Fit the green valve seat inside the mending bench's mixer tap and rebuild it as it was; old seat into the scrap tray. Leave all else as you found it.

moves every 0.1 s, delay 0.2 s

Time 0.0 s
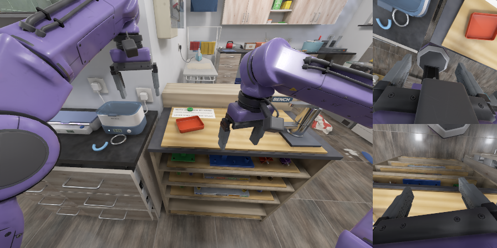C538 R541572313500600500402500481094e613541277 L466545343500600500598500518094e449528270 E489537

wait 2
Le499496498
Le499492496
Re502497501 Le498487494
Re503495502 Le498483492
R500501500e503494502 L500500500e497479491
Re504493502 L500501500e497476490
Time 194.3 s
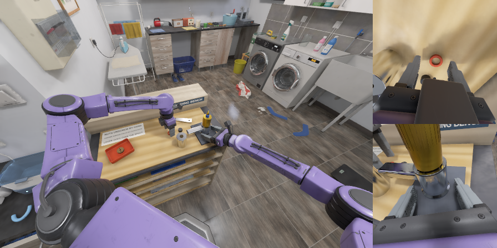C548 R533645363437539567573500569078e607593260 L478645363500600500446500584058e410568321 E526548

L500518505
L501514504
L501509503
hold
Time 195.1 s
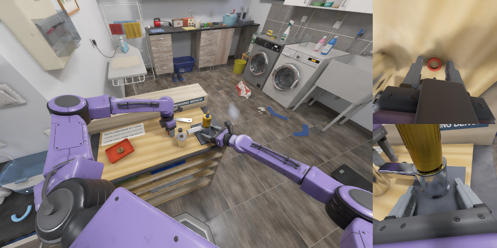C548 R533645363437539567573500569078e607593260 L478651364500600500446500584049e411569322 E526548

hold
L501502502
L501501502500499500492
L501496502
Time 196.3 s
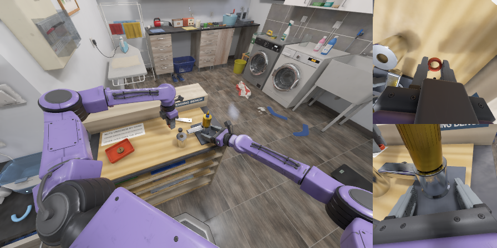C548 R533645363437539567573500569078e607593260 L483629364500600500436500577029e413561321 E526548

L543446504499490501500
L548450505499489500500
L553454505500489500500
L558459505500489500500e553476506
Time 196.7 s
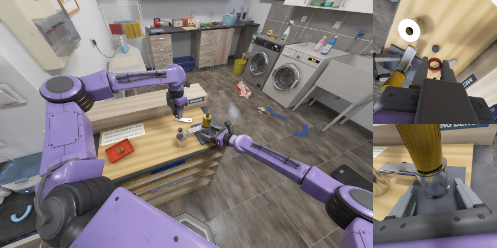C548 R533645363437539567573500569078e607593260 L495611365499600500428500570029e423551323 E526548

L561465505500490500500
L565474505500490500500
L566483505500490500500
L560498505500490499500
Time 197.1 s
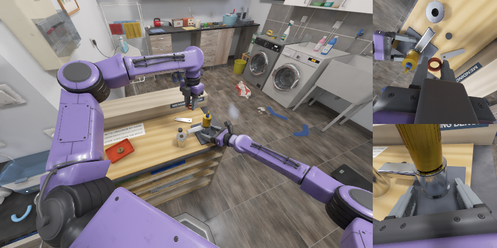C548 R533645363437539567573500569078e607593260 L513599365499600499421500561029e441544325 E526548

L549514505500490499500
L532532504
L516542504
L505542504500498500500
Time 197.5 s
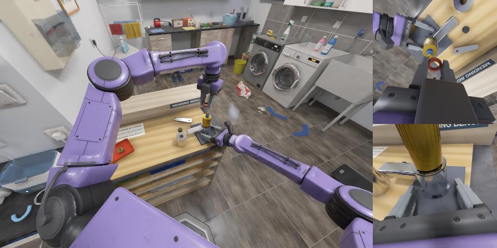C548 R533645363437539567573500569078e607593260 L530601366499600499414500552029e457544325 E526548

L501534504
L500521504
L501512503
hold
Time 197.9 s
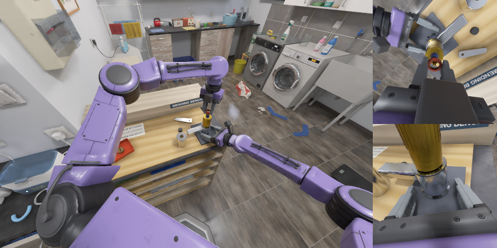C548 R533645363437539567573500569078e607593259 L531610366499600500414500551029e458548327 E526548

hold
hold
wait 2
L500503503
L500505503500500499500
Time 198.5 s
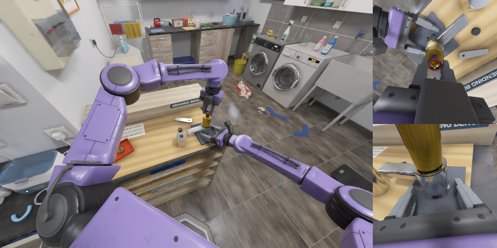C548 R533645363437539567573500569078e607593260 L531611366499600500414500551029e458548327 E526548

L500508503
L501509503
L501510503e499506503
L501510503
L501511503
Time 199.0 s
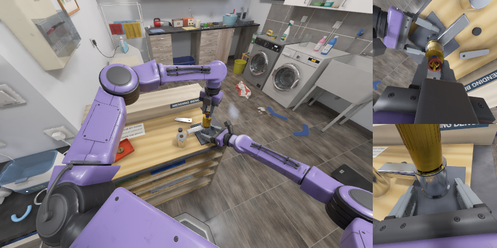C548 R533645363437539567573500569078e607593260 L531613366500600500414500551029e458549327 E526548

L501513503
L501513504
L500512504
R501518500 L500512503
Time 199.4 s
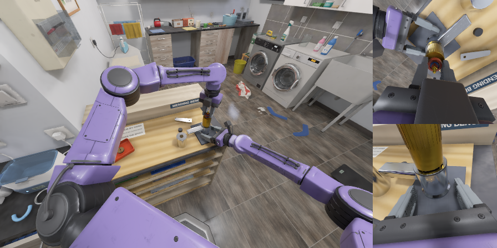C548 R533645363437539567573500569078e607594260 L531615366500600500414500551029e457550328 E526548

L500512503
L501512504
L501510504
L501508504
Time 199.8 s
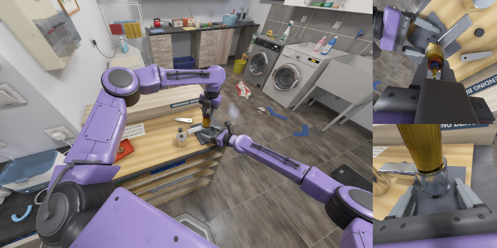C548 R533645363437539567573500569078e607594260 L531616366500600500414500551029e457551329 E526548

L501505504
L501504504
hold
hold
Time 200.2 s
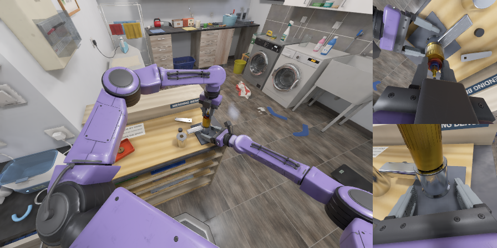C548 R533645363437539567573500569078e607594260 L531616366500600500414500551029e457551328 E526548

hold
L501503504
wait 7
L501503504500500500540
L501503504500500500540
L501502504500500500532
L501502503
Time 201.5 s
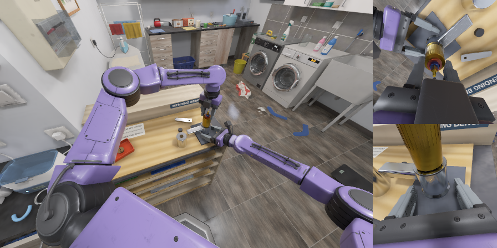C548 R533645363437539567573500569078e607594260 L531616366500600500414500551070e457551328 E526548

L501501503
L501497503
L500490503
L497477501499497501500
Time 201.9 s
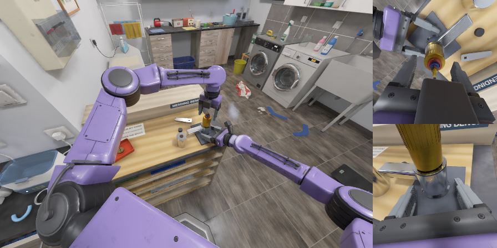C548 R533645363437539567573500569078e607594260 L531616366500600500414500551073e457550328 E526548

L492467497499493501500
L479465488499489500500
L466472478499487500500
L454486470499486500500e444481488
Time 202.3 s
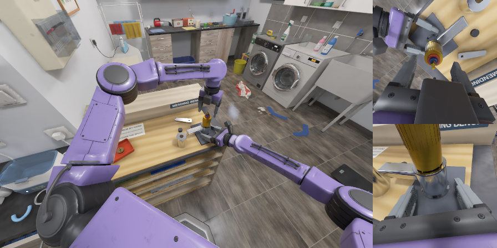C548 R533645363437539567573500569078e607594259 L527606363500600500410500545073e455545326 E526548

L448501466499485500500e439488488
L447516465499485501500e439497488
L448527466499485501500
L453538468499485501500
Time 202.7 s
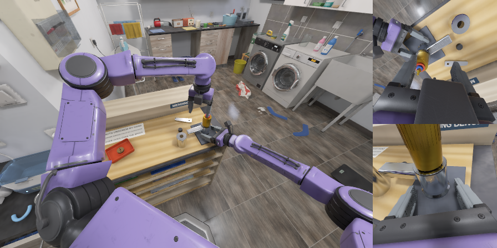C548 R533645363437539567573500569078e608594260 L514604354500600501405500532073e437540322 E526548

L458546471499485501500
L467552477499486500500
L476553484499487500500
L486545492499490500500
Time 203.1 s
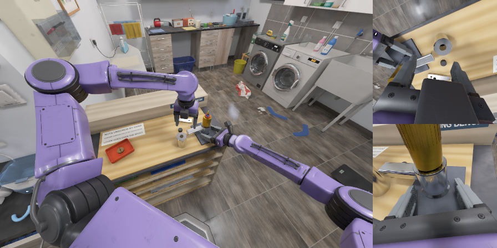C548 R533645363437539567573500569078e608594260 L499618343500600501401500514073e422544319 E526548

L494534497
L498521501
hold
hold
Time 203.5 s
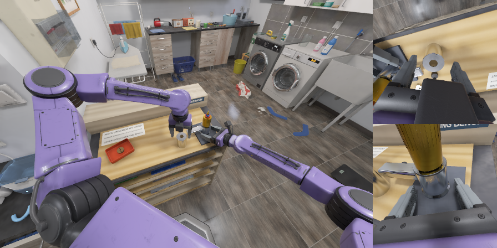C548 R533645363437539567573500569078e607594259 L496628341500600500400500507073e420547320 E526548

L501503503
hold
hold
hold
hold
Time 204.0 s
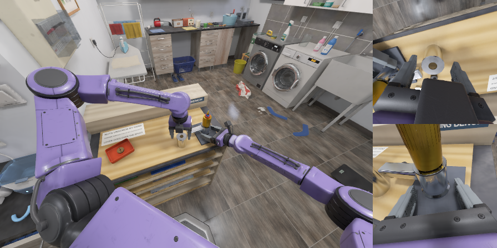C548 R533645363437539567573500569078e607594259 L496629341500600500400500507073e420547320 E526548

hold
L501501504
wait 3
L501497504
L501492506e499500499
L502492511
L503496515
L503505514
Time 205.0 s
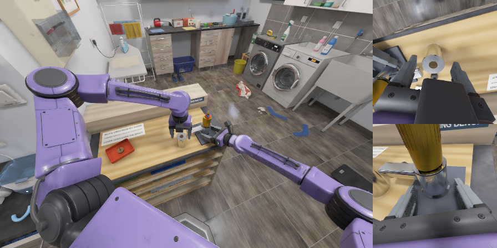C548 R533645363437539567573500569078e607594260 L496627341500600500400500507073e420547320 E526548

L502511511
L501512507
hold
hold
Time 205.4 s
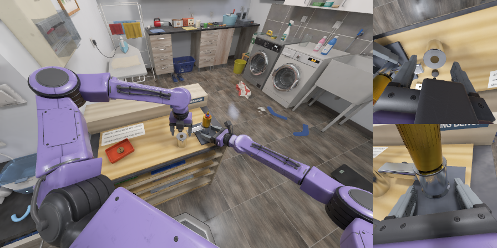C548 R533645363437539567573500569078e607594259 L497628344500600500400500507073e421548321 E526548

hold
L501502503
hold
L501503503
L501508503
L501515503
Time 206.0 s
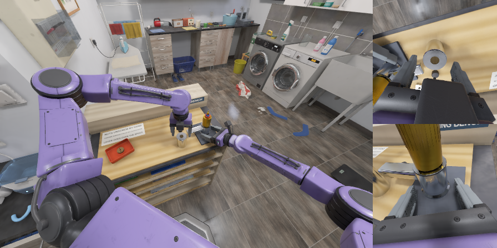C548 R533645363437539567573500569078e607594260 L497629345500600500400500507073e421548321 E526548

L501527503
L501535503
L500536503
L500529503
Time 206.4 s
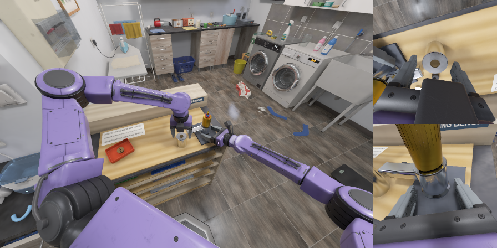C548 R533645363437539567573500569078e607594260 L497635345500600500400500507073e422550322 E526548

L500519503
Le500505502
R500517500
hold
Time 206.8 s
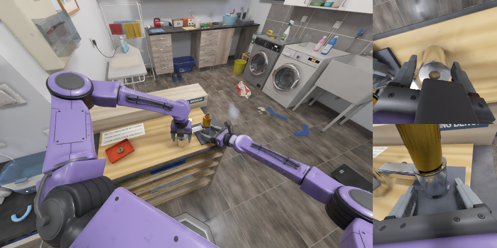C548 R533645363437539567573500569078e607594259 L497642345500600500400500507073e424552324 E526548

hold
hold
L501502502499500500473
hold
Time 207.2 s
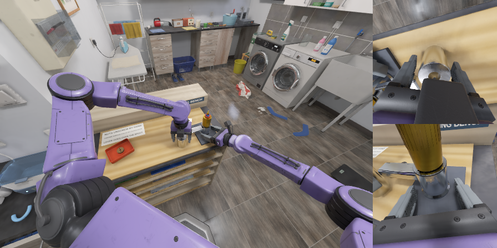C548 R533645363437539567573500569078e607593260 L497642345500600500400500507073e424553324 E526548

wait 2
L501500503
L501495503500500500492
L501486503500499500500
L501470504500495500500
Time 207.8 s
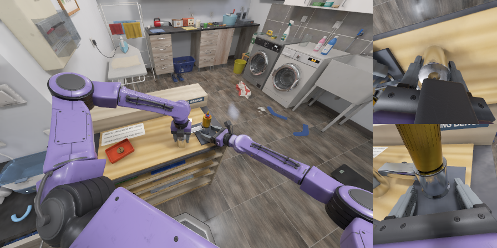C548 R533645363437539567573500569078e607593260 L497642344500600500400500507054e423553324 E526548

L502454504500490500500e494483490
L504440505499484501500
L507433507499480501500
L511429510499478501500
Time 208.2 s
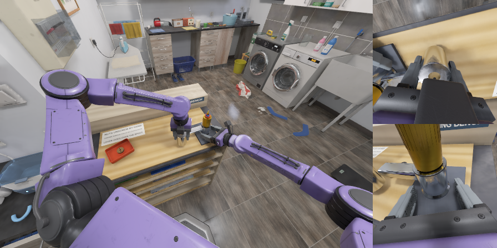C548 R533645363437539567573500569078e607593260 L497632345500600500400500501054e422548321 E526548

L516429512499477500500
L522431516500477500500e523467488
L528434519500477500500e532469490
L536441525500477500500e543473494
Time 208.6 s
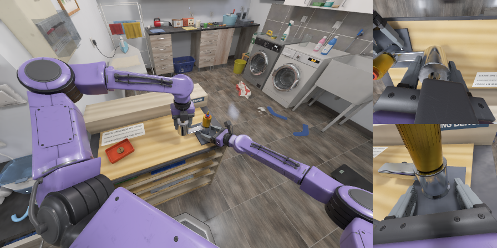C548 R533645363437539567573500569078e607594260 L500610347500600500402500478054e425537317 E526548

L544449529500478500500e554477497
L552463534500478500500e564486501
L557479537500478500500e571497505
L557504537500477500500
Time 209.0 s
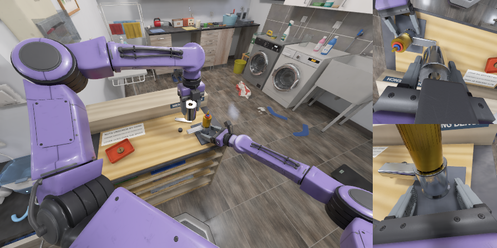C548 R533645363437539567573500569078e607593260 L511591354500600500411500455054e440529315 E526548

L551527534500478500500
L536546525500482500500
L520555517501487499500
L508550509
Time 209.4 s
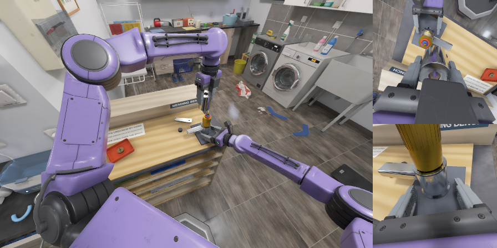C548 R532645363437539567573500569078e607593260 L527591363499600499424499435054e460533318 E526548

L502540506
L500525504500499500500
hold
hold
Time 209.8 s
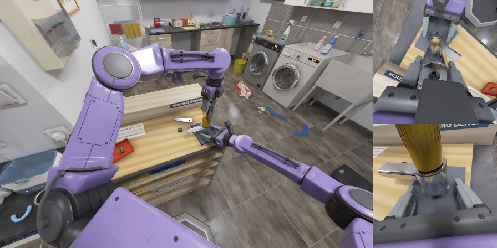C548 R533645363437539567573500569078e607593260 L531605366500600500430500428054e463537320 E526548

hold
hold
hold
hold
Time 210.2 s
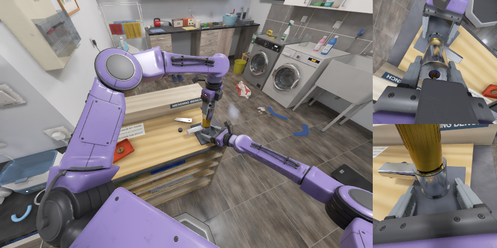C548 R533645363437539567573500569078e607593260 L531607366500600500430500428054e463537320 E526548

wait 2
L501503503500500501500
L501505503501500501500
L501507503
L501509503
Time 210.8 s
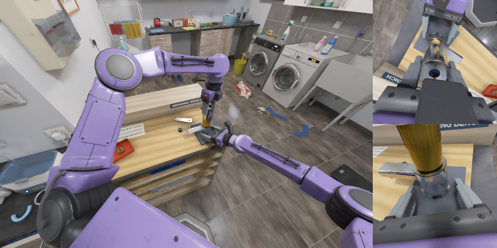C548 R533645363437539567573500569078e607593260 L531607366499600500430500428054e463537320 E526548

L501510503
L500511503
L501510503
L500510503
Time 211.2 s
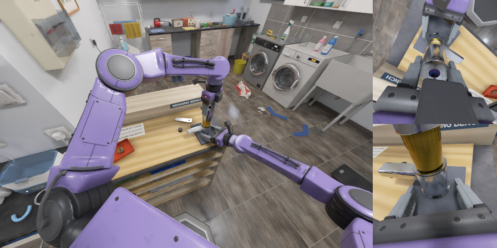C548 R533645363437539567573500569078e607593260 L531609366499600501430500428054e463538320 E526548

L501510503
L501510503
L501510503
L501510503
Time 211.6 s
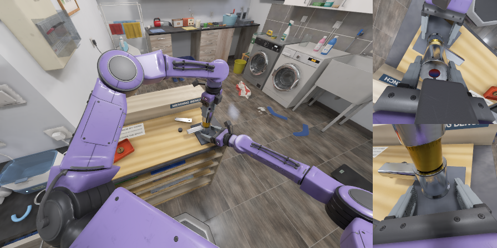C548 R533645363437539567573500569078e607593260 L531612365499600501430500428054e463538321 E526548

L500510503
L500510503
L501510503
L501510503
